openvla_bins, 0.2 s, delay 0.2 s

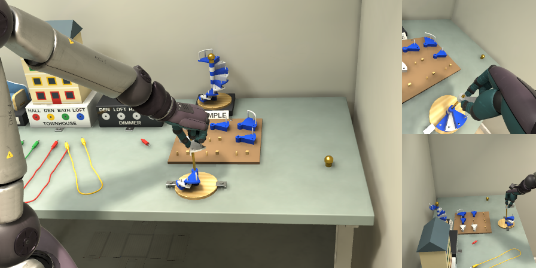R -20 18 1205, 7 73 68, 94 -27 20, 0, tips 15 37 124, 16 57 125, 6 45 63, -10 42 56, -22 42 51. Base. Camera 1549, -8 -86 -50

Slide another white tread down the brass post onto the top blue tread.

129 137 133 128 128 128 0 128 128 128 128 128 128 128 128 128 128 128 128 128 128 128 128 128 128
